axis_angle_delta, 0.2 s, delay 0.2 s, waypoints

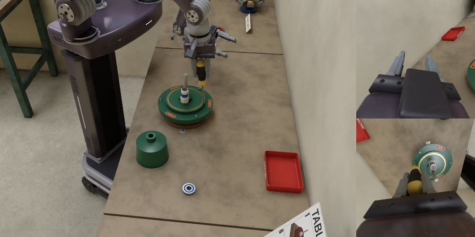R 495 -76 250, 4 9 -100, -89 -44 -8, 30. L 463 164 214, 100 -6 -7, -9 -76 -64, 56. Base. Camera 1015 -925 944, -44 60 -67, 81 58 -1

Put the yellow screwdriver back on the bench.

right position: 0.4 3.8 -0.4; rotation: 0.20 0.09 -0.98 47.0; gripper: 2.0
left position: 0.0 0.1 0.0; rotation: -0.56 -0.21 -0.80 0.3
base: 0.0 0.1 0.0
